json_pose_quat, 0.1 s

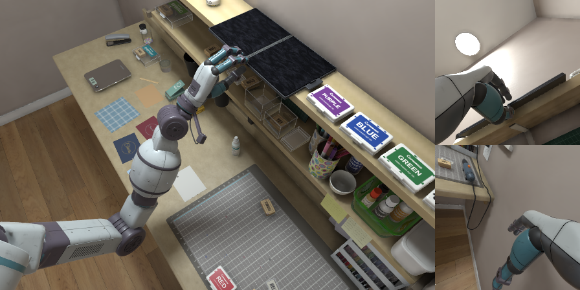R 360 -126 76, 0 0 -100, 100 0 0, 119, tips 21 -14 152, 30 130 154, 6 130 155. L 480 794 604, 71 70 0, 0 0 -100, 18, tips 22 -39 152, 30 -77 154, 6 -78 154. Camera 552 147 1173, -12 55 -83, 98 19 -2
{"right": {"position": [0.360, -0.126, 0.076], "rotation": [0.000, 0.707, 0.707, 0.000], "gripper": 0.119, "thumb": [0.021, -0.014, 0.152], "index": [0.030, 0.130, 0.154], "middle": [0.006, 0.130, 0.155]}, "left": {"position": [0.480, 0.794, 0.604], "rotation": [0.653, -0.651, 0.273, -0.273], "gripper": 0.018, "thumb": [0.022, -0.039, 0.152], "index": [0.030, -0.077, 0.154], "middle": [0.006, -0.078, 0.154]}}

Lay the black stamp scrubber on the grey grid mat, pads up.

{"left": {"position": [0.484, 0.799, 0.604], "rotation": [0.653, -0.651, 0.274, -0.272], "thumb": [0.022, -0.038, 0.153]}}
